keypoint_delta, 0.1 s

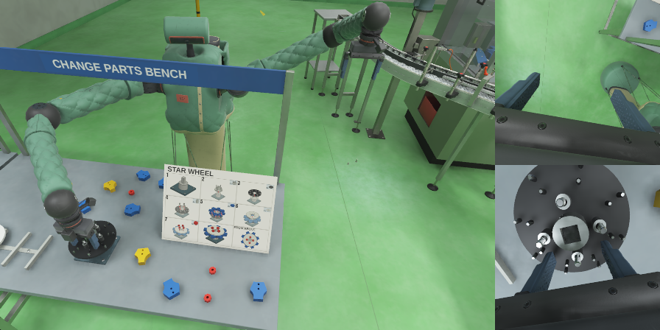R -544 882 574, 0 100 0, 99 0 -15, 70. L 442 456 1063, 0 100 0, -100 0 5, 110. Base. Camera 970, 2 66 75, 100 -3 0

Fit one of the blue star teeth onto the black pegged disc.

R500477499 L500500500 B500500500
